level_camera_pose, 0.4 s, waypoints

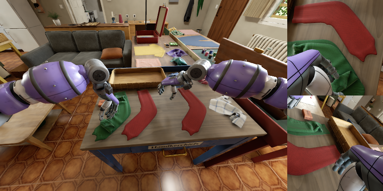R 128 390 393, 0 100 0, -77 0 64, 53, tips 15 13 124, 21 80 125, 4 81 125, -13 80 122. L -178 391 248, -39 76 -52, -46 -65 -61, 32, tips 15 -24 124, 21 -70 126, 4 -70 126, -12 -71 121. Base. Head -5 45. Camera 1267, 0 71 71, 100 0 0
R532597348500600500423500564053t500500500i500500500m500500500r500500500 L456598312461576448454435439032t500500500i500500500m500500500r500500500 B500500500 E500500

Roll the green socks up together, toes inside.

L454596310470587460448450431032m500499500 E500501
